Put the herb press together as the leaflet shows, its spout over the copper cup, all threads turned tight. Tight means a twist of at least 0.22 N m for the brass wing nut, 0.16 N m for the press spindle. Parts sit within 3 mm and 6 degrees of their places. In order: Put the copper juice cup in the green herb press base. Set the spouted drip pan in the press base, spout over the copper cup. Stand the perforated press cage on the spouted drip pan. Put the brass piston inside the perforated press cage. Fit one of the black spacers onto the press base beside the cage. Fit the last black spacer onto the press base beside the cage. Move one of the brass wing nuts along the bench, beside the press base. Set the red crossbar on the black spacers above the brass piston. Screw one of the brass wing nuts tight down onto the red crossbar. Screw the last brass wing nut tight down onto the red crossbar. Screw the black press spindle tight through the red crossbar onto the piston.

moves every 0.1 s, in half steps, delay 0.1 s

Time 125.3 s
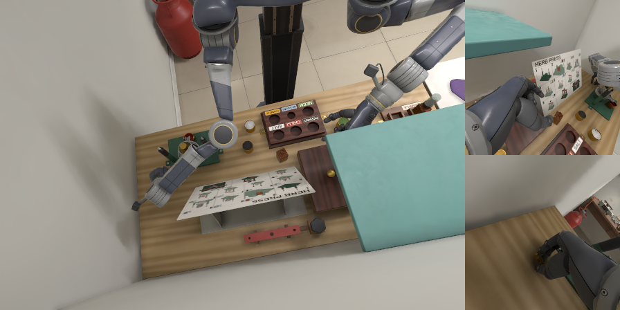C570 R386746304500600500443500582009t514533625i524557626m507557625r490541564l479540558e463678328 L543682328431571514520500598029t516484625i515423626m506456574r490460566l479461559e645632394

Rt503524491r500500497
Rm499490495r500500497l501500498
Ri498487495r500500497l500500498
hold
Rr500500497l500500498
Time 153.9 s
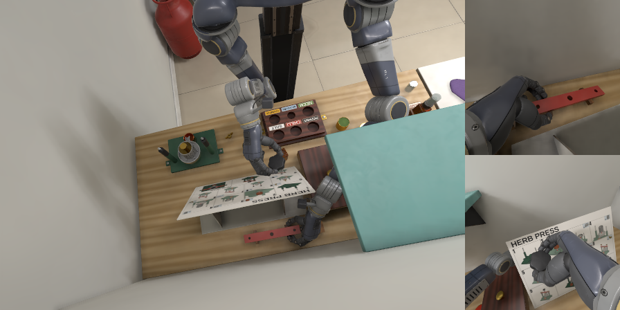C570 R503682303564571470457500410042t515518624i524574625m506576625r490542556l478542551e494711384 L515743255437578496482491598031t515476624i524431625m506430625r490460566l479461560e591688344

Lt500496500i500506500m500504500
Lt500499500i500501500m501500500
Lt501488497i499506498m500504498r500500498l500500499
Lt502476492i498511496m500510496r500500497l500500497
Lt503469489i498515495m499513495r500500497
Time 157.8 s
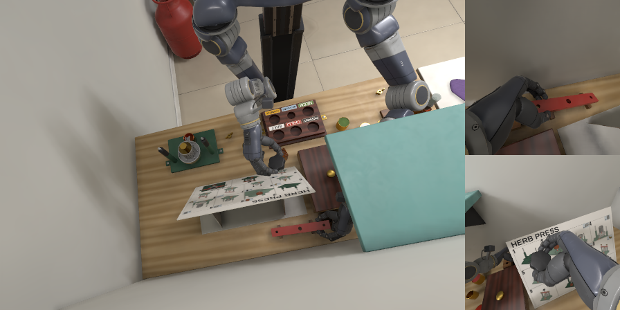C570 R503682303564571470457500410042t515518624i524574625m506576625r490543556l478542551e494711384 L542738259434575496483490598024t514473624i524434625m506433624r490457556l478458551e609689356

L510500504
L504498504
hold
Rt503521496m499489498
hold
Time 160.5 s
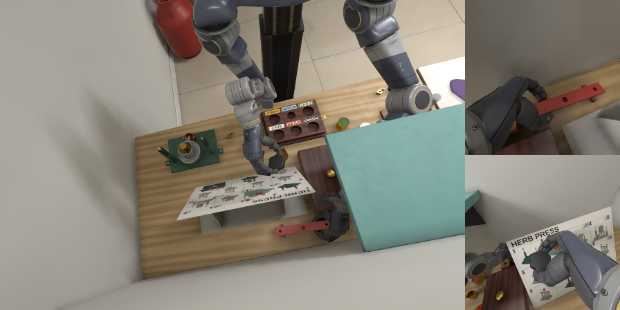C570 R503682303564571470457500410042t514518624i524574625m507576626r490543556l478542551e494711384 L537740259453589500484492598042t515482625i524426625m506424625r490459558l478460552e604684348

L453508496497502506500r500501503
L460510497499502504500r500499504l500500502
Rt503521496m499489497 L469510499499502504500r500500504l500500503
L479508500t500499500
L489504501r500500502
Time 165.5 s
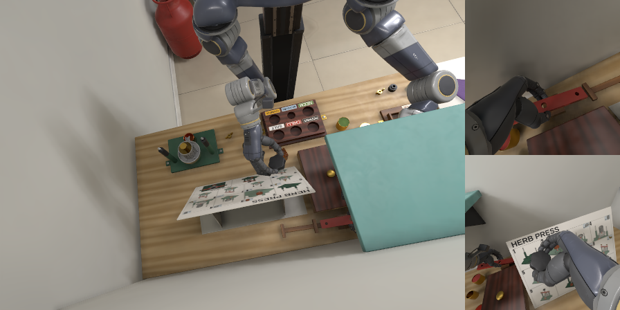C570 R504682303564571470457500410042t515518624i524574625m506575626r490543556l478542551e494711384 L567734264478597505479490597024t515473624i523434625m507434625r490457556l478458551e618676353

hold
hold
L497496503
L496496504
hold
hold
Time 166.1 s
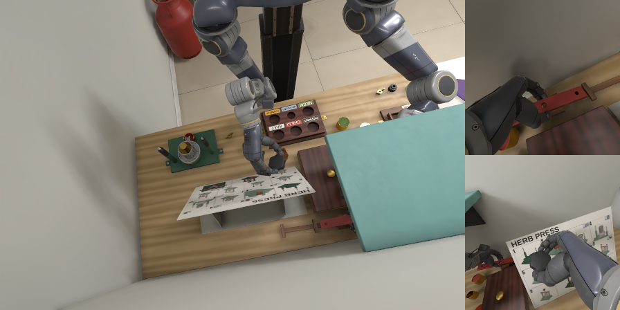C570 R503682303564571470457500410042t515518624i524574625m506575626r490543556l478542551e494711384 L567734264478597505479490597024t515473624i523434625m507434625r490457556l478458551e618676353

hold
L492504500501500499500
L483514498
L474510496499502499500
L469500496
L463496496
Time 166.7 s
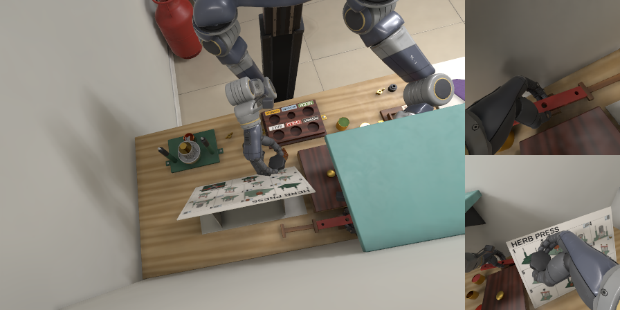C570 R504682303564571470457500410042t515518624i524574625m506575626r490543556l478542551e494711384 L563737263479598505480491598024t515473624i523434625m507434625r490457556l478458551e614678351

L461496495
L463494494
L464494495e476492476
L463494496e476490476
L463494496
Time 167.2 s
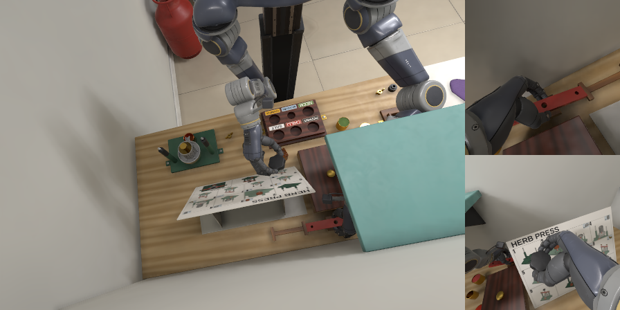C570 R503682303564571470457500410042t515518624i524574625m506575626r490543556l478542551e494711385 L553737261479598505480491598024t515473624i523434625m507434625r490457556l478458551e608677346

L463494496
L464494495
L464494495
L464494495
L470496497
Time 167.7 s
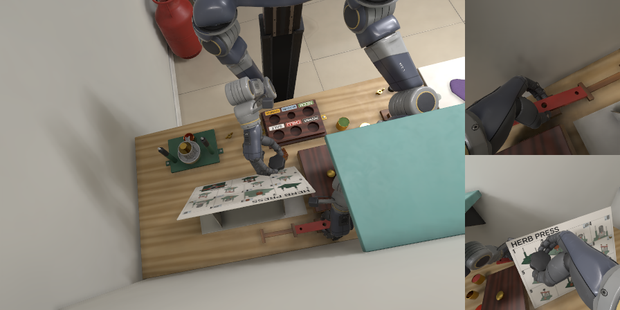C570 R503682303564571470457500410042t515518624i524574625m506575626r490543556l478542551e494711385 L543737259479598505480491598024t515473624i523434625m507434625r490457556l478458551e601677341

L477494498
L487494499t503470489i499514496
L493494502
L497496503
hold
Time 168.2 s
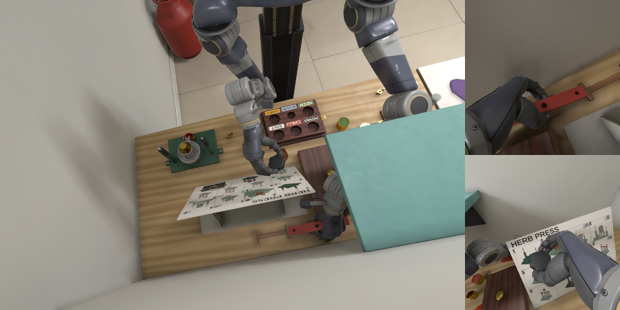C570 R503682303564571470457500410042t515518624i524574625m506575626r490543556l478542551e494711385 L539737258479598505480491598024t515473624i524434625m507433625r490457556l478458551e598676340

hold
hold
Ri498489498m501489496
hold
hold
hold
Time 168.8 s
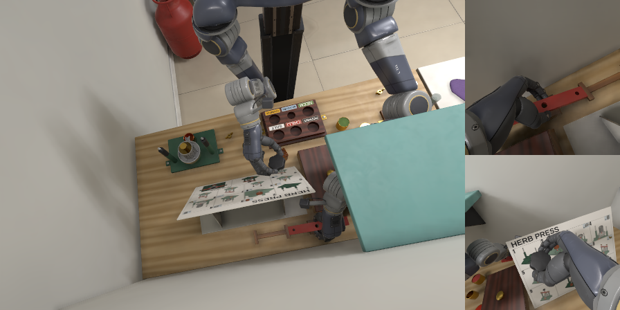C570 R503682303564571470457500410042t515517624i523574625m507575625r490543556l478542551e494711385 L539737258479598505480491598024t515473624i524434625m507433625r490457556l478458551e598677340

L526490507499498513500e529504515
L553482513497498524500e559514539
L575470518496498529500e573520560
L578458527492498530500e573522571
L575454543490498529500e571524585
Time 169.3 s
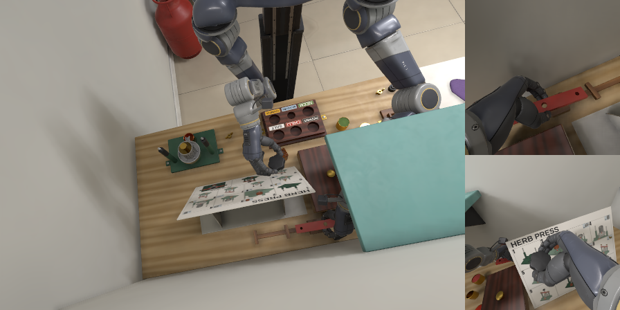C570 R503682303564571470457501410042t515517624i523573625m507575625r490543556l478542551e494711384 L550733261462592502481490598024t515473624i524434625m507433625r490457556l478458551e614681353

L564454560491498525500e562524593
L538460580492496517500e546528595
Rt503522495m500490497 L514470598495494512500e529534596
L499476606498494509500e515536597
L496476606499492507500e507532597
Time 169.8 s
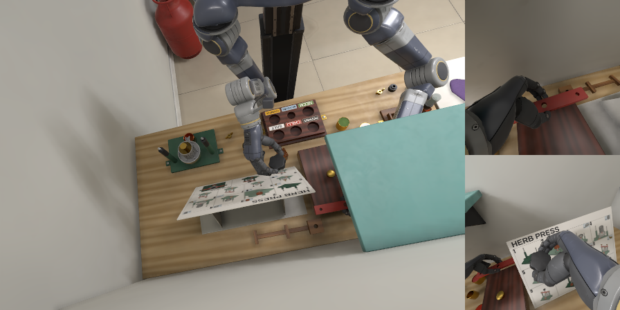C570 R504682303564571470457500410042t515517624i523574625m507575625r490543556l478542551e494711384 L561724278447584494478494597024t514473624i524434625m507433625r490457556l478458551e624688375

L490472604499492507500e499528591
L483464600499492504500t505470489m498516493e493522580
L474452589500492500500e490514553
L466444577503490497500e490510523
L465448563503492497500e492508500
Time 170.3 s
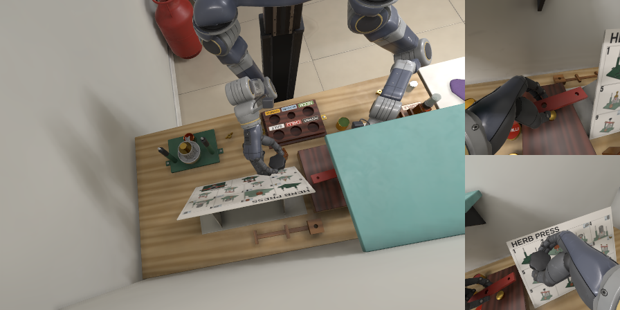C570 R504682303564571470457500410042t516517624i523574625m507575625r490543556l478542551e494711384 L558714305443581487471495595024t514473624i524434625m505433625r490457556l478458551e623695399

L469454550503494497500e495506488
L478466537503496497500e496504480
L484478524501496499500e498502485
L492488512
hold
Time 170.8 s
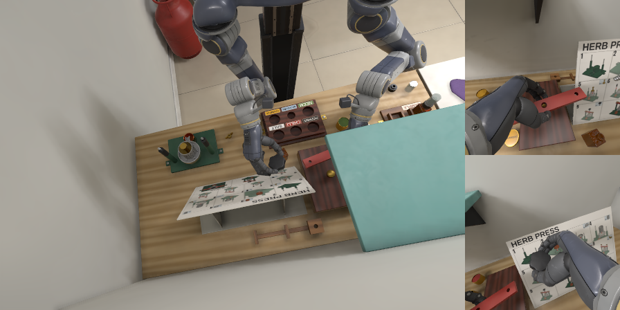C570 R503682303564571470457500410042t516517624i523574625m507575625r490543556l478542551e494711384 L552704317446583484464494593024t515473624i524434625m505434625r490457556l478458551e621697397

hold
hold
hold
hold
L497498503
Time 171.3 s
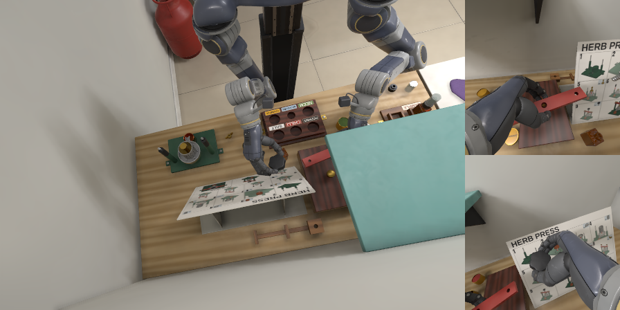C570 R504682303564571470457500410042t516517624i523574625m507575625r490543556l478542551e494711384 L551704317446583485464494593024t515473624i524434625m505434625r490457556l478458551e621697397

hold
hold
hold
Rt501522495m499490497 B498498498
B492494493
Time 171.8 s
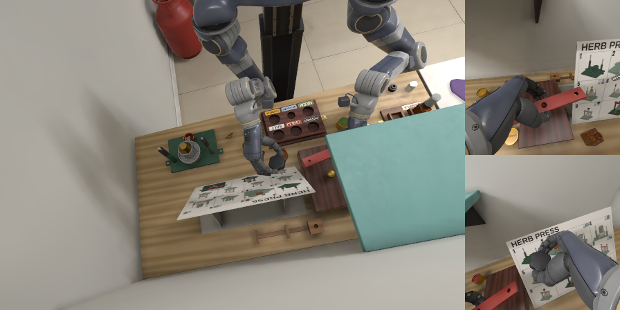C570 R503682303564571470457500410042t516517624i523574625m507575625r490543556l478542551e494711385 L551704317446583485464494593024t515473624i524434625m505434625r490457556l478458551e621697397

B483487486
B475481478
B467475472
R492496506499500499500 B460470466
Li498515495m501515494 B455466462
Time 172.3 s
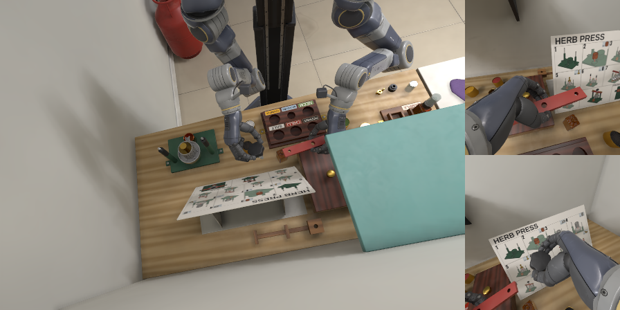C570 R481682320561571464449500414042t515517624i523574625m506575625r490543556l478542551e479711402 L529704329445583490473494596024t515473624i524434625m505434625r490457556l478458551e606697403

B451464458
R500500503 B449463456
B448462456
B449462457
R500498503 L500496503 B451464458
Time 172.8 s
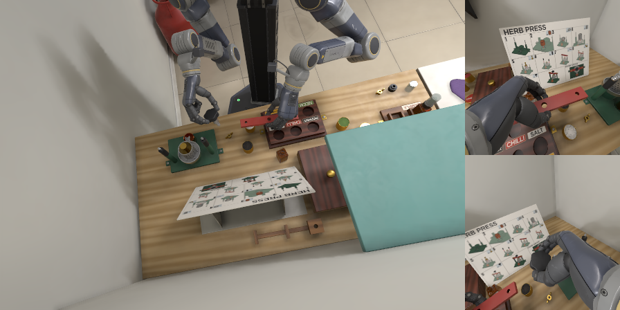C570 R447682352555570455436500423042t515517624i523574625m506575625r490543556l478542551e460711429 L497704354444583498488494599024t515473624i524434625m507433625r490457556l478458551e586697413

B455467461
B460471466
B467475472
B475481478
B483487485
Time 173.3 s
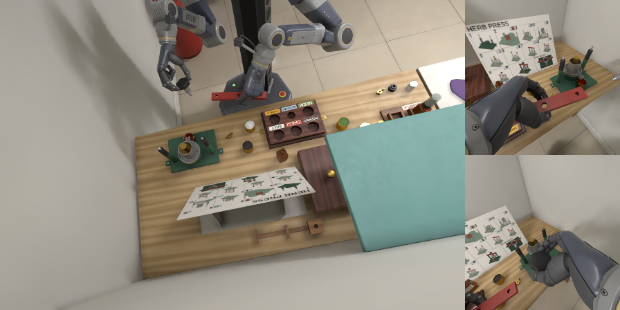C570 R420682386548570448426500432042t515517624i523574625m506575625r490543556l478542551e442711464 L470704381444583506502494600024t515473624i524434625m507433625r490457556l478458551e565697428

B492494492
hold
hold
hold
Rt500522495i500490498
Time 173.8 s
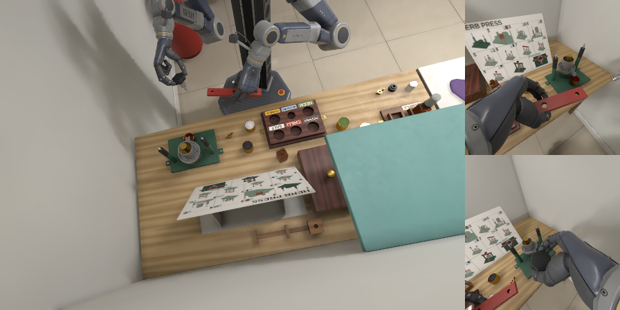C570 R419682387547571447425500434042t515517624i523574625m506575625r490543556l478542551e441711467 L468704382444583507503494600024t515473624i524434625m507433625r490457556l478458551e563697429

hold
hold
hold
hold
L476486479500494497500e455516460
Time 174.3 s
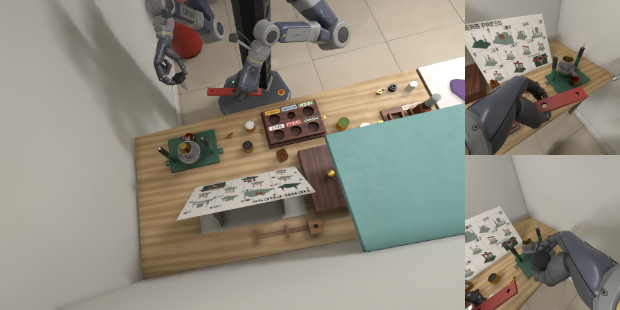C570 R419682388547571447425500434042t513518624i524574625m506576625r490543556l478542551e441711467 L468704382444583507503494600024t515473624i524434625m507433625r490457556l478458551e563697429

Rt503522496 L452476457498486493500e423512412
L436476448500484492500e415494394
L430476440500484492500
L429478439500486494500
L430480440498488496500
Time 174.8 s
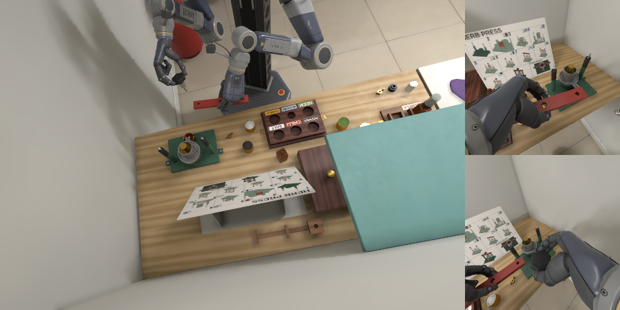C570 R418682388547571447425500434042t514518624i524574625m506576625r490543556l478542551e441711467 L452699367450587500489494599024t515473624i524434625m507433625r490457556l478458551e541694403

L431484439497490497500e431458436
L430486437497492497500e436458446
L430490435499494499500e435460455
L430494435499494499500e436460464
L433496437e437462471
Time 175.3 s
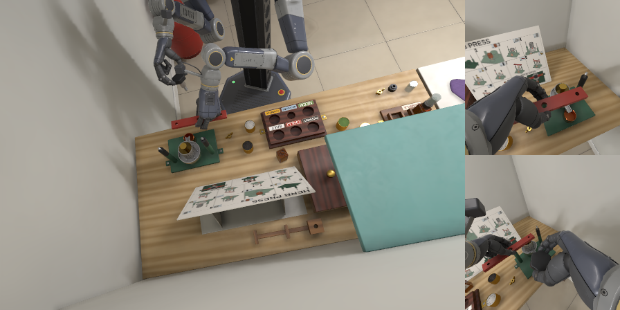C570 R418682388547571447425500434042t514518624i524574625m506576625r490543556l478542551e441711467 L434697350452588496482495598024t515473624i524434625m507433625r490457556l478458551e526686391

L437494441499496499500e441462476
Rt504522495i498489498m500489498 L447494448e445466483
L457494459497498500500e454472488
L472494472497498500500e468480493
L483494483e480486495
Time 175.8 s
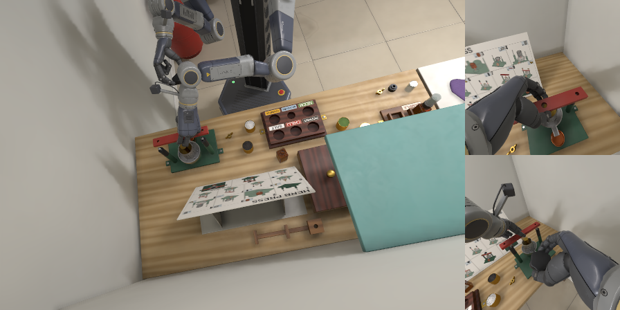C570 R418682388547570447425500434042t516518624i524574625m506575626r490543556l478542551e441711467 L418697335453588495479495598024t515473624i524434625m507433625r490457556l478458551e508675385

L495496490
L498496496t505471489m499516493
hold
Rt501522495 L501494501
hold
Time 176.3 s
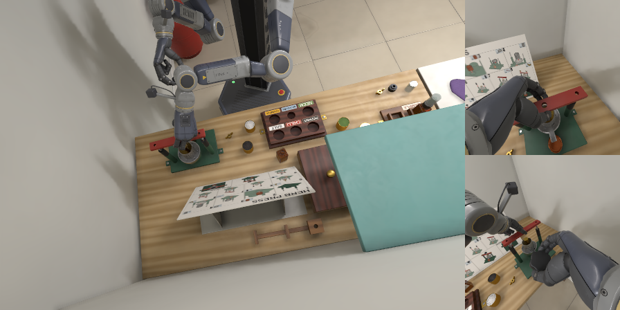C570 R418682388547570447425500434042t516518624i524574625m506575626r490543556l478542551e441711467 L416697333453588494479495598024t516473624i524434625m507434625r490457556l478458551e507674385

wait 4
L503494503
hold
hold
L503506500500502500500
L504516498500504500500
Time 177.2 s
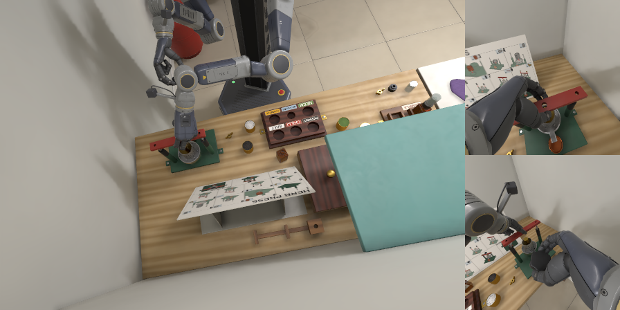C570 R418682388547570447425500434042t516518624i524574625m506575626r490543556l478542551e441711467 L417698333453588494480496598024t516473624i524434625m507434625r490457556l478458551e507675385

L504518498
L501512501
L502508504
Rt500522495i499489498m500489497 L500504503
L500500503
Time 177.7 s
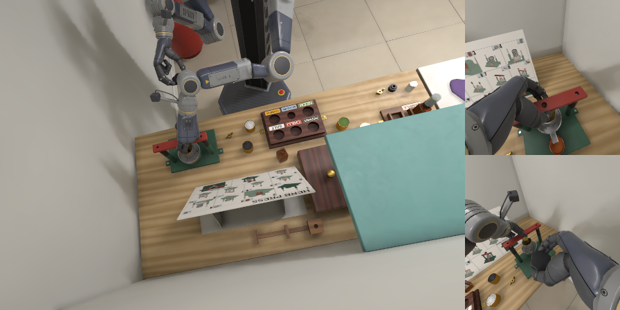C570 R418682388547570447425500434042t515518624i524574625m506575626r490543556l478542551e441711467 L417703332453588495481495598024t516473624i524434625m507434625r490457556l478458551e508677386

L502498504
hold
hold
hold
L501504501
L501512501
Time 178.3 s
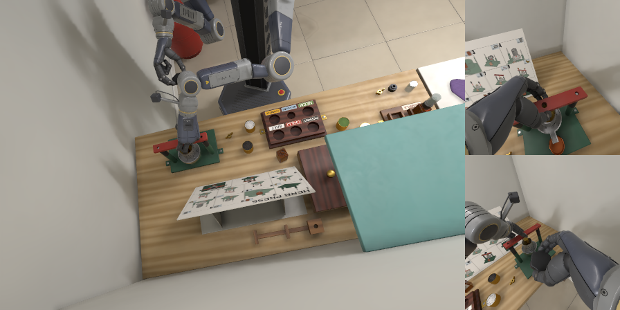C570 R418682388547570447425500434042t514518624i524574625m506576626r490543556l478542551e441711467 L417703332453588495481495598024t516473624i524434625m507434625r490457556l478458551e508678386

L502514504
L502508504
Rt503521496
L501498501
hold
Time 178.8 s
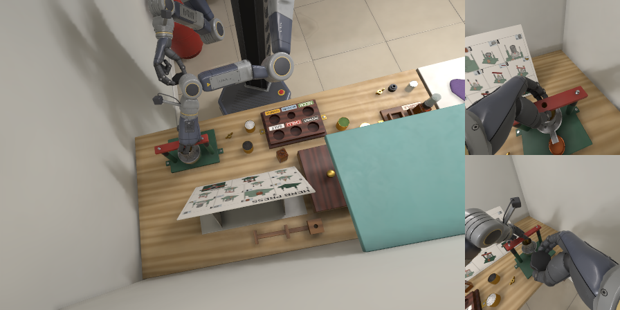C570 R418682388547570447425500434042t515518624i524574625m506575626r490543556l478542551e441711467 L417707332453588495481495598024t516473624i524434625m507434625r490457556l478458551e508679387

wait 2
L500500503t501485496i499508498m499508497
Lt499500500i500501500m500501500
Lt500501500i500498500m500499500
Lt500502500i500497500m500497500
Lt500503500i500496500m500496500
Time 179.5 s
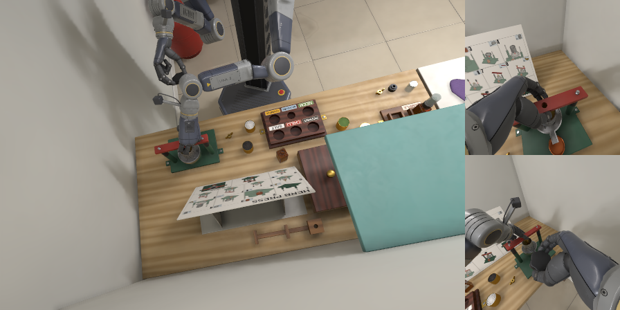C570 R418682388547570447425500434042t515518624i524574625m506575626r490543556l478542551e441711467 L417707332453588495481495598029t516476624i524432625m506432626r490457556l478458551e508679387

Lt500507500i500493500m500493500r500501502l500501501
Lt500508500i500492500m500492500r500503504l501502505
Lr500501505l500501503
Lr500501503l501501505
Li499499500r500500502l501501504
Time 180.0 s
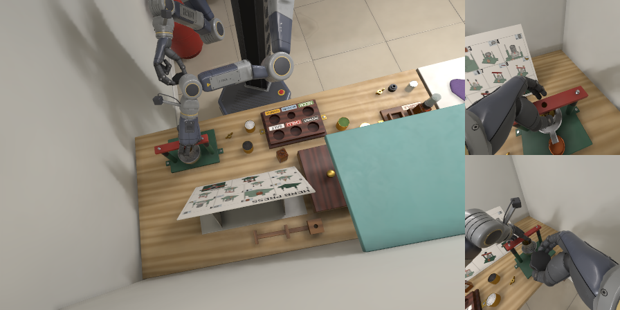C570 R418682388547570447425500434042t515518624i524574625m506575626r490543556l478542551e441711467 L417707332453588495481495598046t515484624i524423626m506423626r490459561l478460555e508679387

Lr500500502
Lr500500502
Lt500499500r500500502l500500501
Lr500500502l500500501
Lr500500502
L507484504r500500502
L522458506e515484489
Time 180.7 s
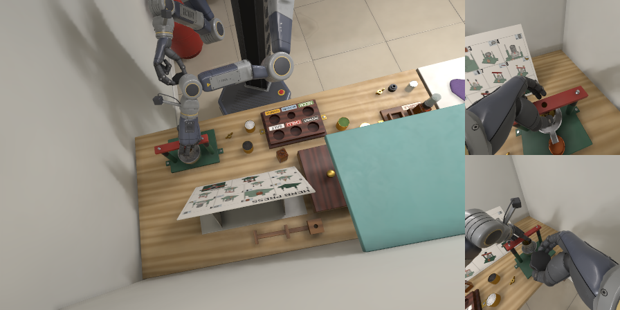C570 R418682388547570447425500434042t515518624i524574625m506575626r490543556l478542551e441711467 L417706332453588495481495598046t515484624i523423626m506422626r490459565l478461559e509679387

L539444511500500497500e526480486
L555446520503496494500
L567460533502492491500
L575480545504490487500
L578500554506488484500e540510506
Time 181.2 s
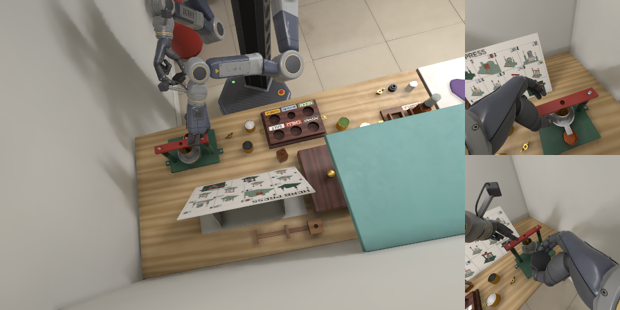C570 R418682388547570447425500433042t515518624i524574625m506575626r490543556l478542551e441711467 L433694339459591494475495597046t515483624i523423626m506422626r490459566l479461559e518677386

L578510554506486484500e536510508
L572528548507482480500e525514509
L559548539509478475500e508516509
L546564533509478475500e496518510
L534576528509478475500e489520512
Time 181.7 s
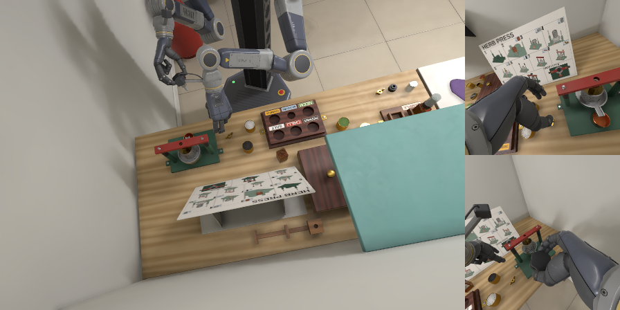C570 R419682388547570447425500434042t515518624i524574625m506575626r490543556l478542551e441711467 L452705351478597495457495590046t515483624i523423626m506422626r490459566l479461559e524682388

L524582521509480475500
L512584513507482480500
L505580507505486483500
L500568503504488487500
L499550501502492491500e482504502
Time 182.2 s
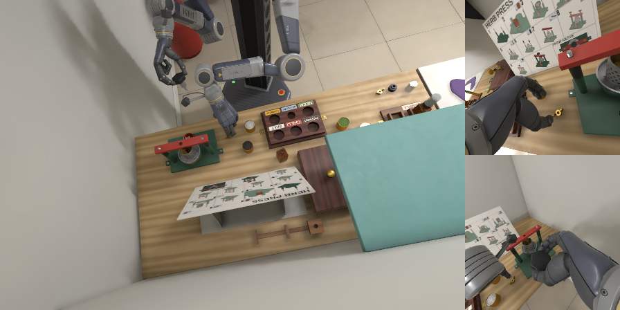C570 R418682388547570447425500434042t515518624i524574625m506575626r490543556l478542551e441711467 L456727353497600499443499582046t515483624i523423626m506422626r490459566l479461559e518688392

L500530503503496494500
L501514501
L501508501501498499500
hold
L499500501
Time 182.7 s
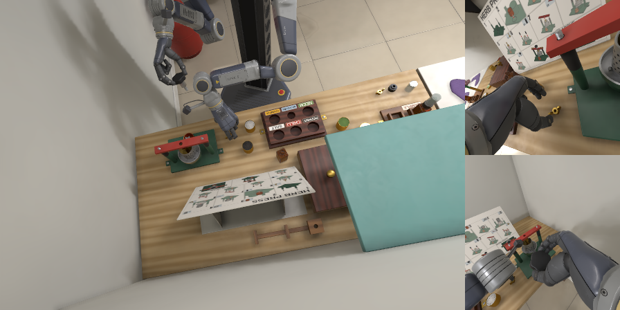C570 R418682388547570447425500434042t515518624i524574625m506575626r490543556l478542551e441711467 L456732354500600501441500581046t515483624i523423626m506422626r490459566l479461559e516688392

hold
hold
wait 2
L500520506497492500500t500496500i500504500m500505500
L502542510497484500500i500502500m500503499
L500550508499486499500t500486498i500507499m500507498r500500498l500500498
